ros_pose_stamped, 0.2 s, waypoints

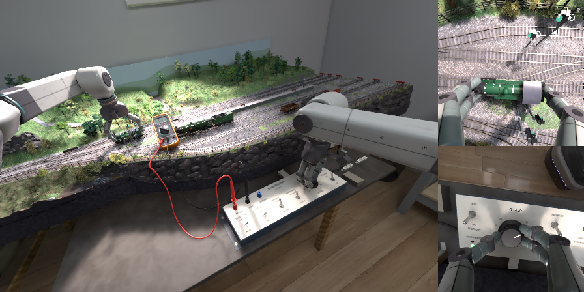R 752 -43 820, 0 -1 -100, -83 56 0, 30, tips 0 -24 146, 12 22 146, -12 23 147. L 723 680 958, 19 19 -96, 71 -70 0, 101, tips 0 60 146, 12 -58 147, -12 -58 147. Camera 295 39 1238, 75 38 -54, 36 -92 -14
right_pose: {position: {x: 0.7523, y: -0.0431, z: 0.8196}, orientation: {x: 0.468, y: -0.884, z: 0.003, w: 0.002}}
right_gripper: {position: 0.0298}
right_thumb: {thumb_x: 0.0000, thumb_y: -0.0244, thumb_z: 0.1455}
right_index: {index_x: 0.0115, index_y: 0.0219, index_z: 0.1464}
right_middle: {middle_x: -0.0115, middle_y: 0.0231, middle_z: 0.1466}
left_pose: {position: {x: 0.7226, y: 0.6805, z: 0.9579}, orientation: {x: -0.915, y: -0.381, z: -0.125, w: 0.051}}
left_gripper: {position: 0.1009}
left_thumb: {thumb_x: 0.0000, thumb_y: 0.0603, thumb_z: 0.1460}
left_index: {index_x: 0.0115, index_y: -0.0578, index_z: 0.1471}
left_middle: {middle_x: -0.0115, middle_y: -0.0577, middle_z: 0.1470}

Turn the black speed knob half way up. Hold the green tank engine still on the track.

right_pose: {position: {x: 0.7518, y: -0.0428, z: 0.8201}, orientation: {x: 0.284, y: -0.959, z: 0.003, w: 0.001}}
right_gripper: {position: 0.0149}
right_thumb: {thumb_x: 0.0000, thumb_y: -0.0123, thumb_z: 0.1419}
right_index: {index_x: 0.0115, index_y: 0.0144, index_z: 0.1445}
right_middle: {middle_x: -0.0115, middle_y: 0.0147, middle_z: 0.1445}
left_pose: {position: {x: 0.7224, y: 0.6806, z: 0.9577}, orientation: {x: -0.915, y: -0.381, z: -0.125, w: 0.051}}
left_gripper: {position: 0.0860}
left_thumb: {thumb_x: 0.0000, thumb_y: 0.0491, thumb_z: 0.1471}
left_index: {index_x: 0.0115, index_y: -0.0490, index_z: 0.1480}
left_middle: {middle_x: -0.0115, middle_y: -0.0480, middle_z: 0.1480}
